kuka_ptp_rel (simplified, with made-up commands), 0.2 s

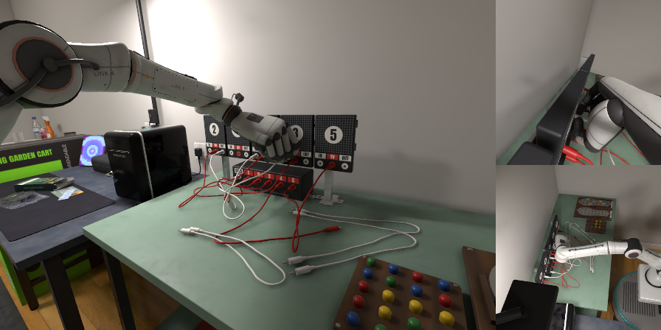R joints -10 43 60 -81 86 97, 849 -72 901, 39 -19 -90, -1 -98 20, 0, tips 21 53 155, 26 81 158, 9 64 89, -14 61 79, -31 60 72. Torso joints 328. Base. Camera 223 -402 1097, 77 58 -28, 59 -81 -6

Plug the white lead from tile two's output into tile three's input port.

PTP_REL {A1 0.01, A2 -0.05, A3 0.06, A4 0.01, A5 -0.02, A6 0.02}
GRIP(4.9)
SET_thumb({thumb_x 1.9, thumb_y -2.2, thumb_z -0.1})
SET_index({index_x -0.8, index_y 5.5, index_z -1.4})
SET_middle({middle_x 0.0, middle_y -1.0, middle_z 8.1})
SET_ring({ring_x 0.6, ring_y -1.4, ring_z 2.0})
SET_little({little_x -0.2, little_y 0.0, little_z 3.2})
